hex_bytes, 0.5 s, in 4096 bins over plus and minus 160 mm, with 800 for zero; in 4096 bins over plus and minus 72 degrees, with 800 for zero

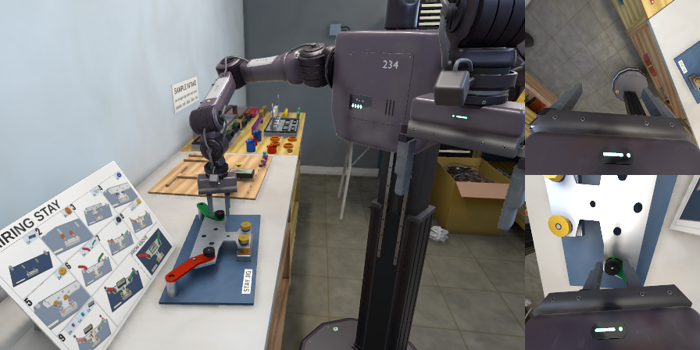R -138 501 912, 0 100 0, -99 0 -13, 37. L 226 193 375, 0 100 0, -67 0 74, 110. Base. Camera 1441, -1 39 92, 100 2 0

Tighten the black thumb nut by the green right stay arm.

7F8802803800801158AA7800800800800800800000800800800
